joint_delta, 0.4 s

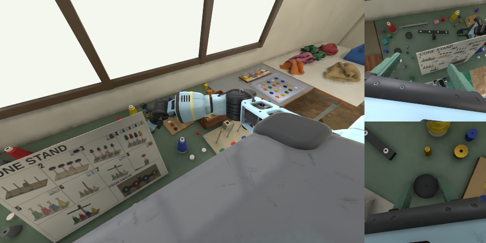R joints 87 28 -88 83 -121 50 22, 597 -83 819, 38 31 -87, 64 -77 0, 58. L joints 107 74 -43 120 -80 100 23, 416 343 1226, 46 -22 -86, -43 -90 0, 110. Torso joints 456. Base. Head -30 50. Camera 150 -39 1367, 56 -32 -77, -50 -87 0

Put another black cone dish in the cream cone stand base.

R498500500501495498503490 B500500500
